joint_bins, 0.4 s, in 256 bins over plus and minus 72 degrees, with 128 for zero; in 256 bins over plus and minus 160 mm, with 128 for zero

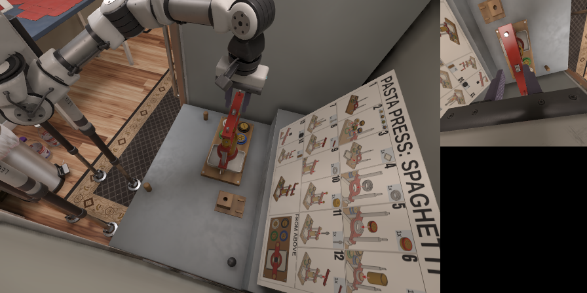R joints -54 115 83 72 69 103 -109, 792 146 357, 0 2 -100, -100 6 0, 35. Torso joints 608. Camera 834 -251 753, -10 54 -84, 96 27 6

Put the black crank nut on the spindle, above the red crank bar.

144 128 129 131 134 122 140 90 128
